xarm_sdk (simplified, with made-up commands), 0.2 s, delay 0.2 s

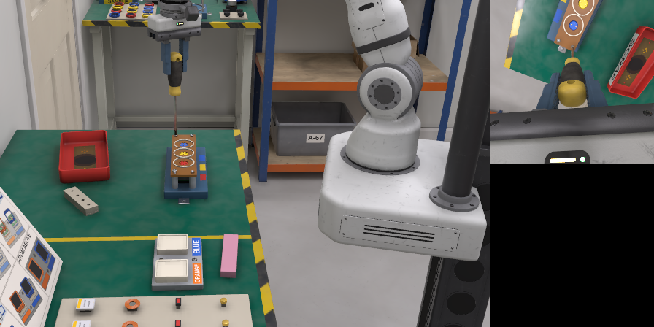R 537 -104 227, 1 0 -100, 69 72 0, 31. Base. Camera 135 1241 691, 15 -88 -45, -98 -19 4
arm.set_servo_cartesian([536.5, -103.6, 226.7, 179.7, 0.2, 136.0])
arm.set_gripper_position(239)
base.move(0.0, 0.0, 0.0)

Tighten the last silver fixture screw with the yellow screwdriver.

arm.set_servo_cartesian([536.1, -102.2, 235.4, 179.7, 0.3, 136.4])
arm.set_gripper_position(4)
